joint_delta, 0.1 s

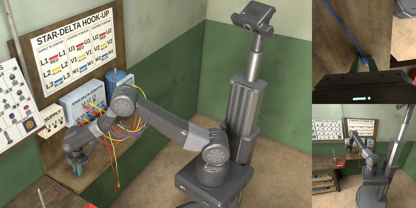R joints 52 67 59 6 51 -60, 424 -541 753, 10 1 -99, -7 100 0, 23. Torso joints 437. Base. Camera 939 465 1903, -60 -56 -57, -68 73 0

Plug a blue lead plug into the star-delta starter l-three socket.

R500500500499500500477 B500500500
